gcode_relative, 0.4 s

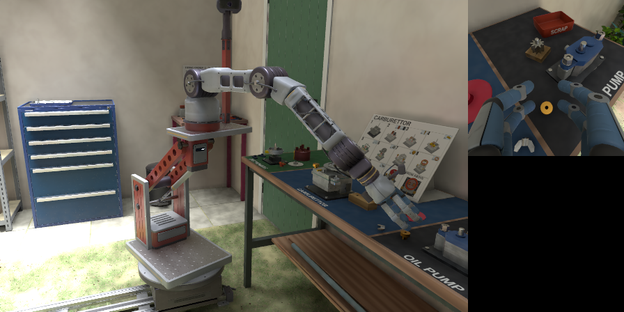R 1131 75 66, 63 38 -67, 52 -86 0, 38, tips 19 -26 147, 18 27 147, -18 27 147, -18 -27 147. Base. Camera 1515 -885 473, -75 62 -25, 63 77 1

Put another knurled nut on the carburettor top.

G91 G1 X0.9 Y-0.7 Z-8.9 A0.0 B0.0 C0.0 S37.7
